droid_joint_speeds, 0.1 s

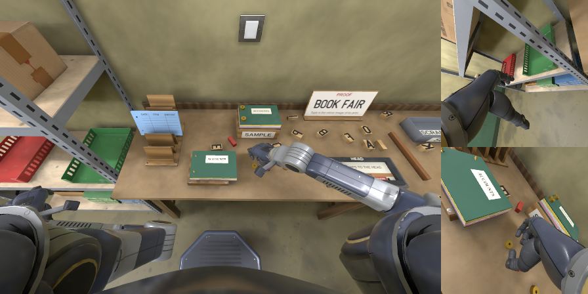R joints 68 61 -112 113 36 -51 32, 422 -147 27, -1 0 -100, 88 48 -1, 20, tips 16 23 106, 17 71 108, 6 44 74, -10 40 66, -22 39 59. L joints -14 13 97 122 14 -80 -59, 227 543 85, -7 34 -94, -85 -51 -13, 96, tips 15 12 123, 21 -106 124, 4 -106 125, -13 -107 122, -28 -104 102. Torso joints 598. Base. Head 0 56. Camera 103 0 627, 56 0 -83, 0 -100 0

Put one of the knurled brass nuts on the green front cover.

[0.01, -0.04, -0.07, -0.10, 0.01, 0.15, -0.08, 0.79, 0.000, 0.000, 0.000, 0.000, 0.000, 0.000, 0.000, 0.000, 0.000, 0.000, 0.000, 0.000, 0.000, 0.000, 0.000, 0.00, 0.00, -0.01, 0.00, 0.00, 0.00, 0.00, 0.00, 0.000, 0.000, 0.000, 0.000, 0.000, 0.000, 0.000, 0.000, 0.000, 0.000, 0.000, 0.000, 0.000, 0.000, 0.000, -0.001, 0.000, 0.000, 0.00, 0.00, 0.00]
